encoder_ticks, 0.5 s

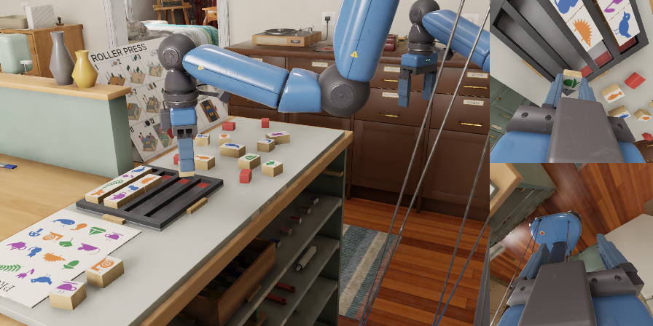R joints 0 -17 130 0 -113 0, 314 -216 106, 0 0 -100, 0 -100 0, 94. L joints 41 6 102 0 -108 23, 372 469 79, -1 0 -100, 90 -44 0, 33. Torso joints 793. Base. Camera -480 929 456, 76 -54 -37, -59 -81 -3
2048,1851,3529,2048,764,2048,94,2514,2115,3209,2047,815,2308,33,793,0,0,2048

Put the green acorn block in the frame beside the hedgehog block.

2048,1850,3530,2048,764,2048,94,2487,2216,3077,2051,848,2825,24,793,0,0,2048
